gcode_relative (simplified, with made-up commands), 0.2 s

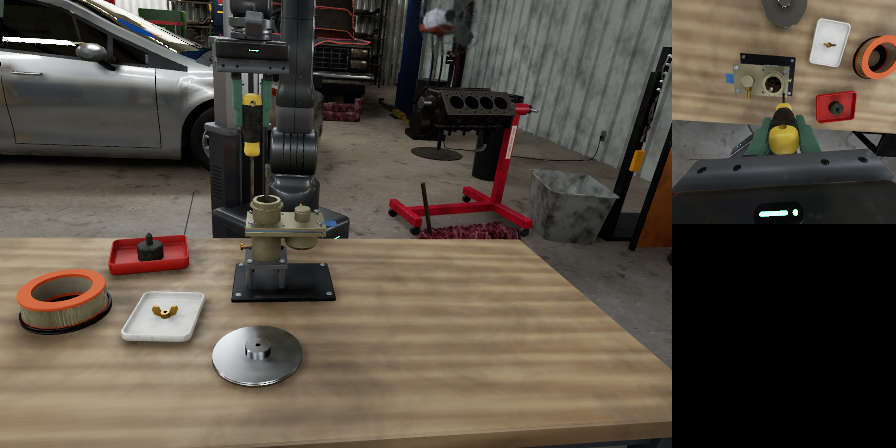R 277 -332 296, 0 -1 -100, -56 -83 0, 32. Base. Camera 862 -846 439, -56 73 -39, 77 63 7

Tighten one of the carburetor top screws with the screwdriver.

G91 G1 X0.1 Y1.0 Z-0.1 A-0.1 B-0.1 C-24.6 S21.8
